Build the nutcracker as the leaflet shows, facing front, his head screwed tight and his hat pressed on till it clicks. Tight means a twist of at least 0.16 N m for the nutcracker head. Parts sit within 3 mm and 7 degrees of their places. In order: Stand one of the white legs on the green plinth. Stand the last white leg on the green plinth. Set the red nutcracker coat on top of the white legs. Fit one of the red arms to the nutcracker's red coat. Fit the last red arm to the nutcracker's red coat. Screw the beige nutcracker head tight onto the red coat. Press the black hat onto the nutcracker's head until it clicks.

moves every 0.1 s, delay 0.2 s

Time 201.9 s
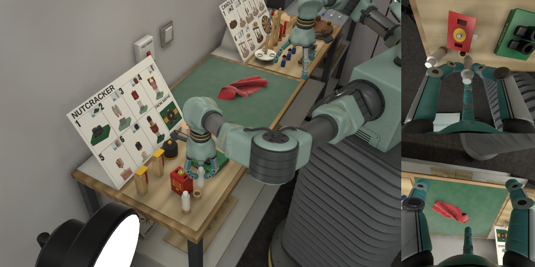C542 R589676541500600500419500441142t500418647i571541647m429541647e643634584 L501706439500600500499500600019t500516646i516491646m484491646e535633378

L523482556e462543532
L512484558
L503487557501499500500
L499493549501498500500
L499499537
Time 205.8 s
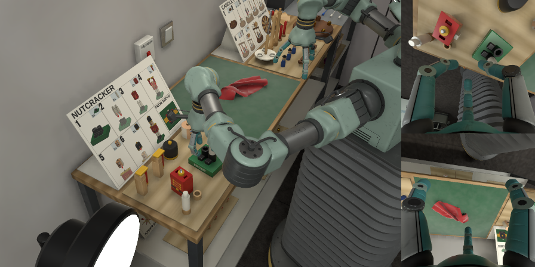C542 R589676541500600500419500441142t500418647i571541647m429541647e643634584 L498697448502600498454502589044t500530646i526485646m474485647e528642383

L478514440501473502500
L480515446501475502500
L485515458500479501500
L491514472500485501500
L496509485500491500500
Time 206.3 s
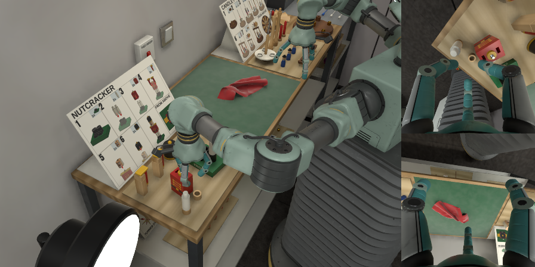C542 R589676541500600499419500441142t500418647i571541647m429541647e643634584 L489703425501600500426500567044t500530646i526485646m474485647e538636374

hold
hold
L501499499
hold
hold
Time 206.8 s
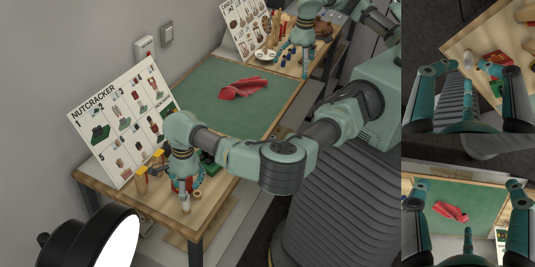C542 R589676541500600499419500441142t500418647i571541647m429541647e643634584 L486706419501600500419500558044t500530646i526485646m474485647e539636374

L502512500499500501500t500496500i496502500m504503500
L502524501
L502530501t500496500i496502500m504502500
L501527501t500496500i496502500m505502500
L502517500500500501500t500496500i496502500m504502500
L502508500t500496500i496503500m504503500
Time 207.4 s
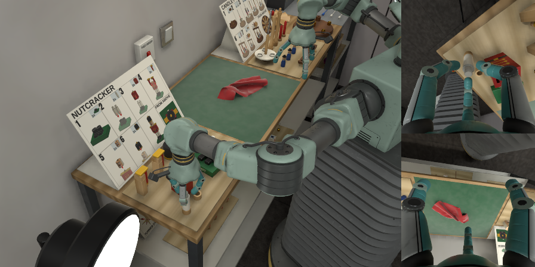C542 R589676541500600499419500441142t500418647i571541647m429541647e643634584 L486714419500600499419500558033t500525646i521487646m479488647e538638374

Lt500496500i496503500m504503500
Lt500496500i496503500m504503500
Lt500496500i496502500m505502500
Lt500499500i499500499m502501499
Lt500495498i493504496m507504496
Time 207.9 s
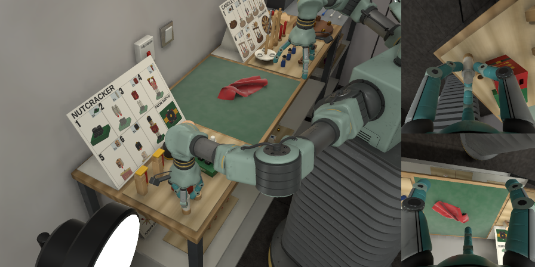C542 R589676541500600499419500441142t500418647i571541647m429541647e643634584 L486717420499600500419500558022t500519647i517491647m484491647e538638374

Lt500491495i487508492m513508492
L501495500t500488494i484510491m516509491e499504500
L502487500
L502477500i485509492
L502467500
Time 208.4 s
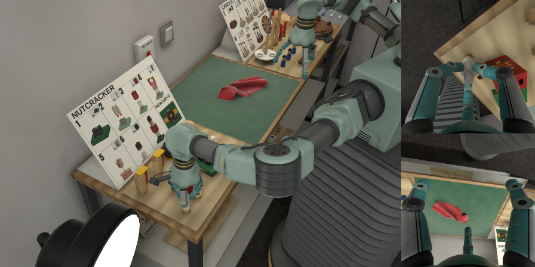C542 R589676541500600499419500441142t500418647i571541647m429541647e643634584 L486716420499600500419500558019t500518646i515491646m485492646e538639374

L502457503
L504447509500501500500
L507442520500502500500
L510445533e487495513
L514455547500502500500e478504519
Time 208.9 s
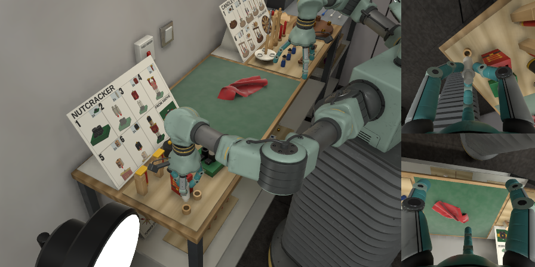C542 R589676541500600500419500441142t500418647i571541647m429541647e643634584 L487700422499600500419500559019t500518646i515491646m485492646e539634374

L516467557500502499500e470515524
L518477561
L517484559500502500500
L516488554e459546540
L515490547500501500500
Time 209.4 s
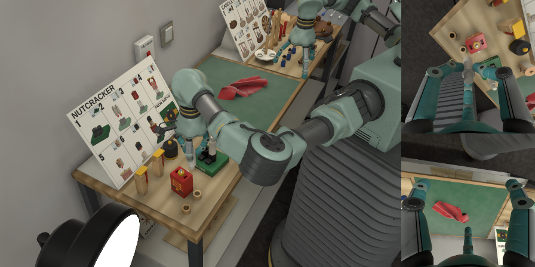C542 R589676541500600500419500441142t500418647i571541647m429541647e643634584 L493686442500600499421500561019t500518646i515491646m485492646e529638383

L514492543
L514493540501500499500
L514497543
L516505548501501500500e479513543
L515517549500502500500e483513538
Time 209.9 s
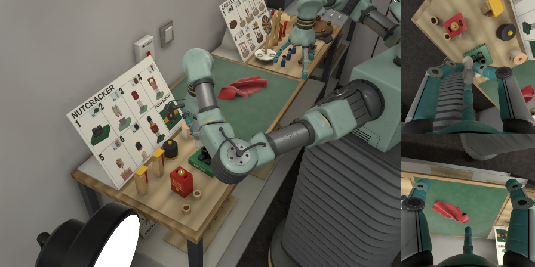C542 R589676541501600500419500441142t500418647i571541647m429541647e643634584 L498684460500600499422500562019t500518646i515491646m485492646e516657400

L513533541e489514527
L509542528500502500500e495516515
L506541515e500513502
L504531506e502510497
L503517501e502505496
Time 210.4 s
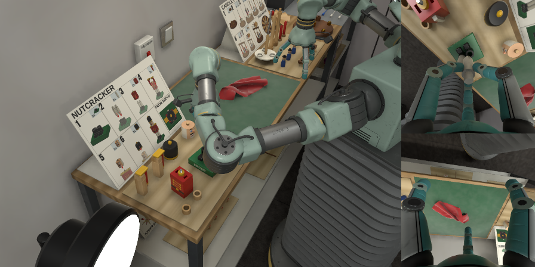C542 R589676541500600499419500441142t500418647i571541647m429541647e643634584 L502696475500600499423501564019t500518646i515491646m485492646e513662410

Le501503498
hold
hold
hold
L501501499501500501500
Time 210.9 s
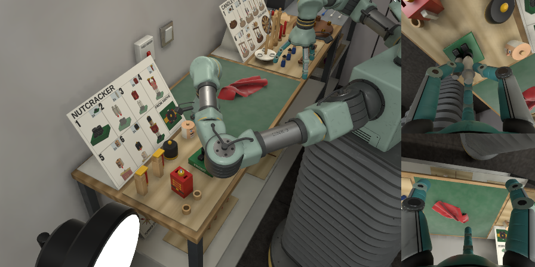C542 R589676541500600499419500441142t500418647i571541647m429541647e643634584 L503700475500600499423500564019t500518646i515491646m485492646e513663409

L502505499502500501500
L502508499
L502510500501500501500
L502510500
L502511500
L502511500
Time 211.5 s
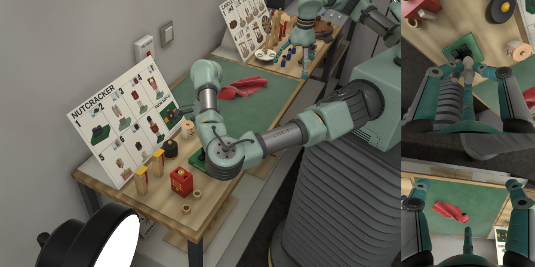C542 R589676541500600499419500441142t500418647i571541647m429541647e643634584 L502703475499600501423498564019t500518646i515491646m485492646e514664407

L501510499
L501506499
Lt500488494i486509493m514509492
hold
L502499500
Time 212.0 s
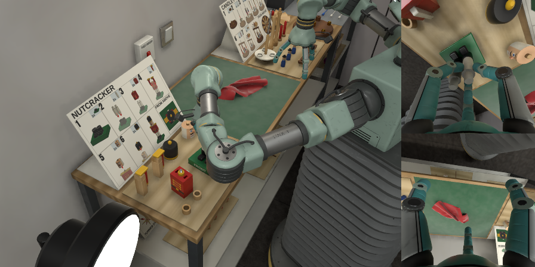C542 R589676541500600499419500441142t500418647i571541647m429541647e643634584 L503708475499600501423498564019t500518646i515491646m485492646e514665407

hold
hold
hold
Lt500491496i489507495m511507495
L501498500t500497499i496502499m504502499
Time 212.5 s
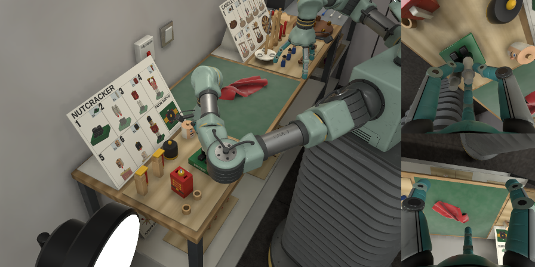C542 R589676541500600499419500441142t500418647i571541647m429541647e643634584 L503708475498600501423498564020t500518646i516491646m485492646e514665407

L501497500t500501500i501500500m499500500
L501496500t500502500i502499500m498499500
L501490500t500503499i503499499m497499499
L502483499t500504500i503498500m497498500
L501470497t500512500i510494500m489493500
L498461493500501500500t500519501i517490501m482489501
L490463479t500520500i519489500m481489500
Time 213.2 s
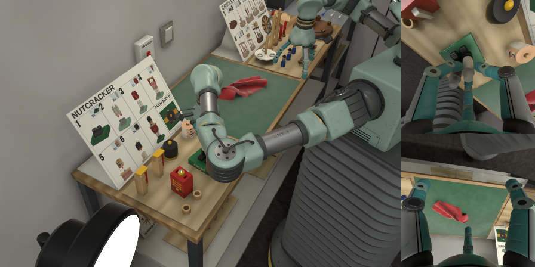C542 R589676541500600499419500441142t500418647i571541647m429541647e643634584 L502705475499600501423498564029t500524646i519489646m481490646e514664407

L481472464t500513500i513492500m487492500
L474486451500501500500t500506500
L471496445500502500500
L470504443
L470508444499502500500
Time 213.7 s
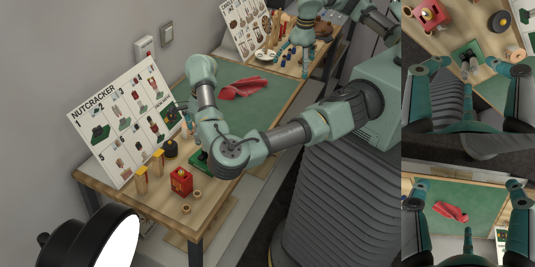C542 R589676541500600499419500441142t500418647i571541647m429541647e643634584 L496694464499600501424498565074t500546646i539478646m461477647e518655397

L472515449e518482474
L476520456499502500500
L484522469
L491520481500501500500
L497514491
